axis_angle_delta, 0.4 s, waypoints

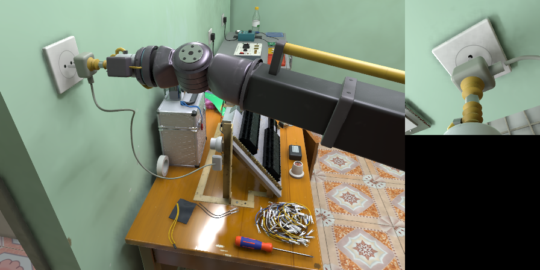R 768 473 1252, 71 70 0, -19 19 -96, 0. Camera 232 573 1415, 72 -44 -54, -54 -84 -4

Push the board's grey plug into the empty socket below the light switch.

position: 0.8 0.8 0.0
